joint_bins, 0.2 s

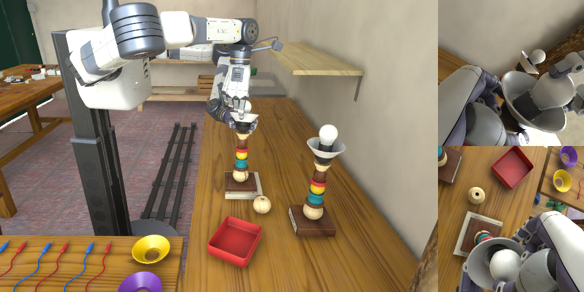R joints 116 39 -107 99 106 -93 155, 530 -165 302, 7 49 -87, -13 -86 -50, 34, tips 14 15 124, 15 83 125, 6 44 72, -10 40 64, -21 39 58. L joints 87 16 -123 102 -43 -51 -137, 530 -157 233, 6 -100 0, -100 -6 0, 27, tips 15 -18 125, 15 -76 125, 6 -44 74, -10 -40 66, -22 -39 60. Torso joints 742. Base. Camera 576 -1014 588, -13 89 -45, 99 15 1

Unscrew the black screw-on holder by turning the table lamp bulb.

128 128 128 128 128 128 128 48 128 132 126 129 122 126 128 128 127 128 128 127 128 128 128 128 128 128 128 128 128 128 32 129 123 126 129 133 126 128 128 127 128 128 127 128 128 127 128 128 128 128
